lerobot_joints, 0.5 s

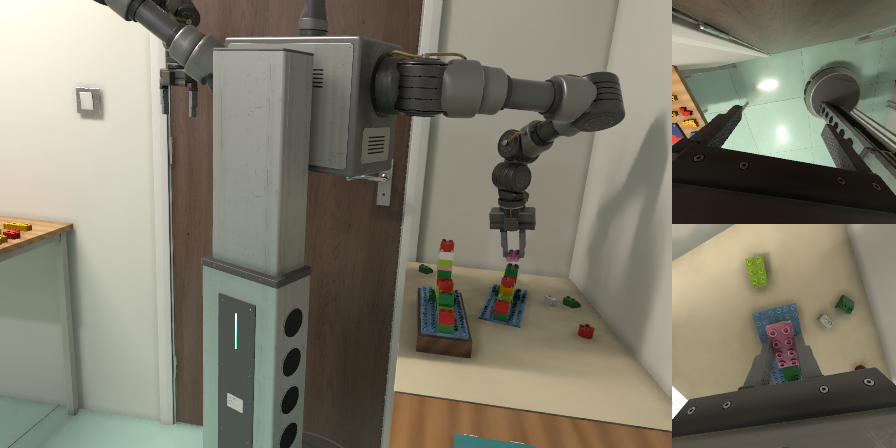R joints 92 52 -122 114 -62 -23 -40, 460 -395 123, 17 -12 -98, 14 -98 15, 31. L joints 44 140 -39 139 -73 33 110, 140 545 426, 0 0 -100, 0 -100 0, 110. Torso joints 799. Base. Camera -896 -687 496, 82 52 -24, 55 -84 6
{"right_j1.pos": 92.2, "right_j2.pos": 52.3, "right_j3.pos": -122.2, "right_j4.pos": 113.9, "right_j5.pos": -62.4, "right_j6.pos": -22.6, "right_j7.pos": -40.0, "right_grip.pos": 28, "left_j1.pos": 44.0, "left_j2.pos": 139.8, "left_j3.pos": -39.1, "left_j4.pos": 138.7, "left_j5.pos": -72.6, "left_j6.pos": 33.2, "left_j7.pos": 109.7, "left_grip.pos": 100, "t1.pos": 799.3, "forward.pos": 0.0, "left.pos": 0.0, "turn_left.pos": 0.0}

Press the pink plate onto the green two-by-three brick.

{"right_j1.pos": 89.6, "right_j2.pos": 51.7, "right_j3.pos": -122.3, "right_j4.pos": 111.9, "right_j5.pos": -60.2, "right_j6.pos": -23.9, "right_j7.pos": -41.5, "right_grip.pos": 1, "left_j1.pos": 44.0, "left_j2.pos": 139.8, "left_j3.pos": -39.2, "left_j4.pos": 138.7, "left_j5.pos": -72.6, "left_j6.pos": 33.2, "left_j7.pos": 109.7, "left_grip.pos": 100, "t1.pos": 799.3, "forward.pos": 0.1, "left.pos": 0.0, "turn_left.pos": 0.0}
